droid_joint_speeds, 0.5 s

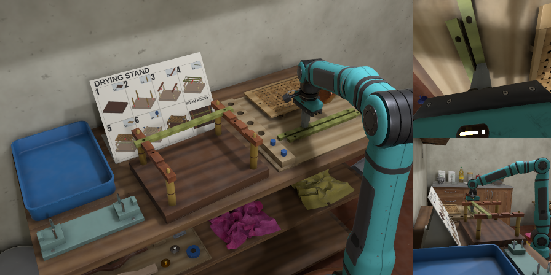R joints 22 1 112 0 67 69, 605 -218 35, 1 0 -100, 100 -2 1, 0. Base. Camera -347 675 975, 70 -35 -62, -48 -88 -4

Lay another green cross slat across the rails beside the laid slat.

[-0.02, 0.05, -0.05, 0.00, 0.00, 0.02, 1.00, 0.000, 0.000, 0.000]
